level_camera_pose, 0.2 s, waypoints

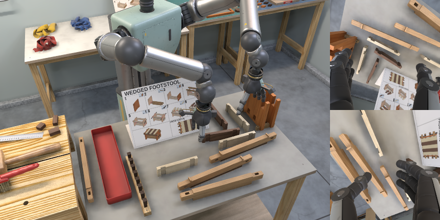R 122 925 930, -4 99 10, -2 -11 99, 51, tips 0 -37 145, 23 31 147, 0 31 147, -23 31 147. L 350 862 1035, 0 100 0, -74 0 -67, 126, tips 0 76 145, 23 -74 147, 0 -74 147, -23 -74 147. Base. Camera 1995, -2 65 76, 100 3 0
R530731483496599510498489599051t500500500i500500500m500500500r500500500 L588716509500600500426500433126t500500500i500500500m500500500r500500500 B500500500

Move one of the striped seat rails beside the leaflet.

R536738478497600508485492598036t500513498i500492499m500492499r500492499
